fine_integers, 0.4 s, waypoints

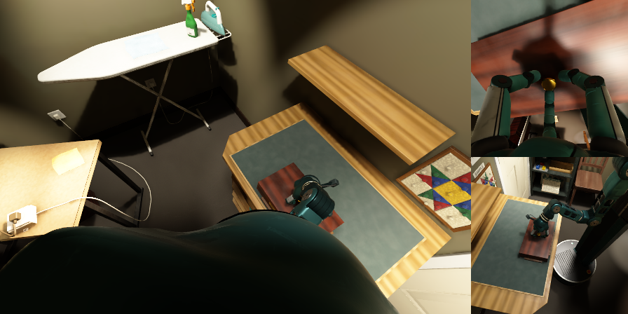R 421 -87 98, 10 -2 -99, -98 -18 -9, 35, tips 0 -26 152, 22 13 152, -22 13 152. Base. Camera 92 29 821, 47 22 -86, 43 -90 0
42063,-8733,9753,-23771,19771,-1436,3514,0,-2625,15153,2229,1287,15190,-2219,1281,15192,0,0,0

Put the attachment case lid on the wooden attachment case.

42042,-8722,13732,-23768,19772,-1442,7553,0,-4637,15197,3967,2324,15210,-3959,2320,15211,-3,2,-11
